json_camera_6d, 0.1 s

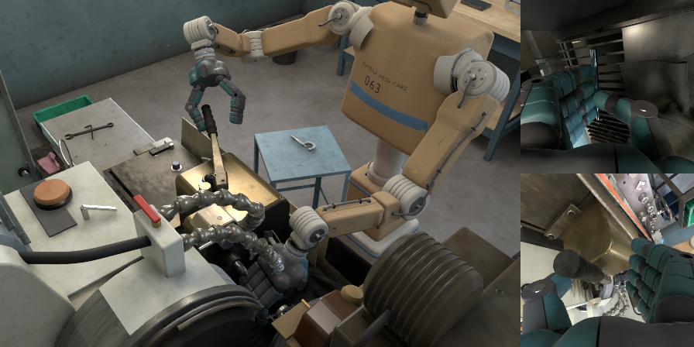R -121 -160 1479, 22 98 4, 97 -21 -14, 80, tips 0 -57 180, 43 49 184, 14 49 184, -14 49 184, -43 49 184. L 16 342 1320, -38 82 44, 79 3 62, 0, tips 0 -9 167, 43 -33 183, 14 -33 183, -14 -33 183, -43 -33 183. Camera 1152, 2 -75 -66
{"right": {"position": [-0.121, -0.160, 1.479], "rotation": [0.133, -0.067, 0.989, 0.967, -0.211, -0.145], "gripper": 0.080, "thumb": [0.000, -0.057, 0.180], "index": [0.043, 0.049, 0.184], "middle": [0.014, 0.049, 0.184], "ring": [-0.014, 0.049, 0.184], "little": [-0.043, 0.049, 0.184]}, "left": {"position": [0.016, 0.342, 1.320], "rotation": [-0.491, -0.578, 0.652, 0.785, 0.030, 0.618], "gripper": 0.000, "thumb": [0.000, -0.009, 0.167], "index": [0.043, -0.033, 0.183], "middle": [0.014, -0.033, 0.183], "ring": [-0.014, -0.033, 0.183], "little": [-0.043, -0.033, 0.183]}}

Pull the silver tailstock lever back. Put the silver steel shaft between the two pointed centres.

{"right": {"position": [-0.090, -0.161, 1.481], "rotation": [0.131, -0.065, 0.989, 0.965, -0.221, -0.142], "gripper": 0.069, "thumb": [0.000, -0.051, 0.180], "index": [0.043, 0.048, 0.184], "middle": [0.014, 0.048, 0.184], "ring": [-0.014, 0.048, 0.184], "little": [-0.043, 0.048, 0.184]}, "left": {"position": [0.024, 0.332, 1.303], "rotation": [-0.514, -0.568, 0.643, 0.750, 0.067, 0.658], "gripper": 0.000, "thumb": [0.000, -0.024, 0.156], "index": [0.043, -0.025, 0.181], "middle": [0.014, -0.025, 0.181], "ring": [-0.014, -0.025, 0.181], "little": [-0.043, -0.025, 0.181]}}
